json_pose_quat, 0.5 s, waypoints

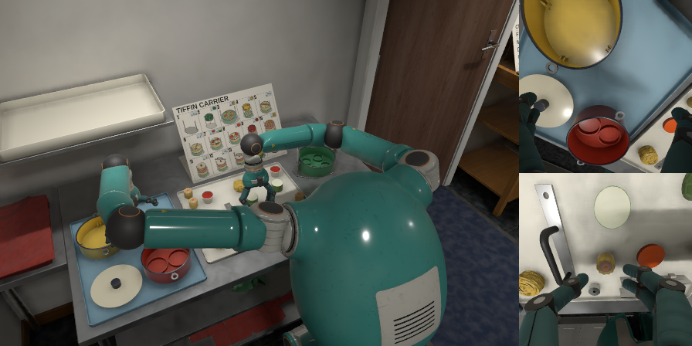R 373 127 866, -21 1 -98, 1 -100 -1, 48, tips 0 -33 146, 12 32 147, -12 32 146. L 429 531 909, 1 -1 -100, 54 -84 1, 126, tips 0 95 131, 12 -95 133, -12 -95 134. Base. Camera -516 522 1844, 69 -31 -65, -42 -91 -1
{"right": {"position": [0.373, 0.127, 0.866], "rotation": [0.004, -0.994, -0.007, 0.107], "gripper": 0.048, "thumb": [0.000, -0.033, 0.146], "index": [0.012, 0.032, 0.147], "middle": [-0.012, 0.032, 0.146]}, "left": {"position": [0.429, 0.531, 0.909], "rotation": [0.006, 0.959, 0.284, 0.002], "gripper": 0.126, "thumb": [0.000, 0.095, 0.131], "index": [0.012, -0.095, 0.133], "middle": [-0.012, -0.095, 0.134]}, "base": [0.000, 0.000, 0.000]}

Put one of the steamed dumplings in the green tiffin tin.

{"right": {"position": [0.376, 0.128, 0.837], "rotation": [0.005, -0.994, -0.007, 0.108], "gripper": 0.039, "thumb": [0.000, -0.027, 0.145], "index": [0.012, 0.029, 0.146], "middle": [-0.012, 0.028, 0.146]}, "left": {"index": [0.012, -0.094, 0.133]}}
